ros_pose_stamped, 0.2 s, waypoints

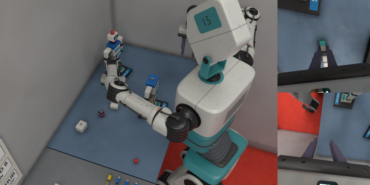R 356 -295 248, 0 0 -100, 93 37 0, 48. L 577 70 19, 0 0 -100, -87 -49 0, 18. Base. Camera -293 857 1389, 43 -50 -75, -75 -66 1
right_pose: {position: {x: 0.3563, y: -0.2950, z: 0.2482}, orientation: {x: -0.561, y: -0.828, z: 0.000, w: 0.002}}
right_gripper: {position: 0.0477}
left_pose: {position: {x: 0.5771, y: 0.0697, z: 0.0186}, orientation: {x: 0.864, y: -0.503, z: 0.000, w: 0.000}}
left_gripper: {position: 0.0177}
base: {forward: 0.0000, left: 0.0000, turn_left: 0.000}

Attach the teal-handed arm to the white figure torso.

right_pose: {position: {x: 0.3561, y: -0.2950, z: 0.2482}, orientation: {x: -0.561, y: -0.827, z: 0.001, w: 0.002}}
left_pose: {position: {x: 0.5692, y: 0.0643, z: 0.0463}, orientation: {x: 0.864, y: -0.503, z: 0.001, w: 0.000}}
left_gripper: {position: 0.0000}
base: {forward: 0.0001, left: 0.0002, turn_left: 0.000}
